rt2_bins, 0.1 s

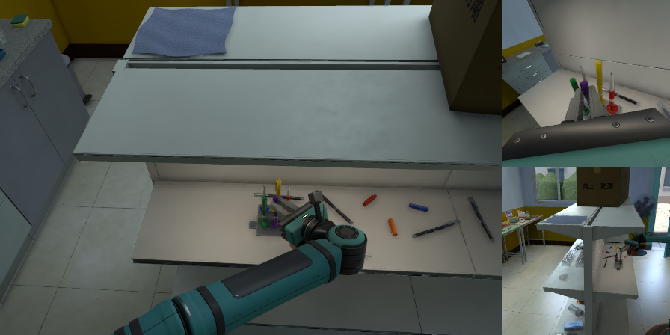R 562 10 137, 28 91 -30, 96 -29 1, 12. Base. Camera 69 -292 923, 53 41 -74, 58 -82 -4

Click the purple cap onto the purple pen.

0 129 129 126 128 128 128 254 128 128 128
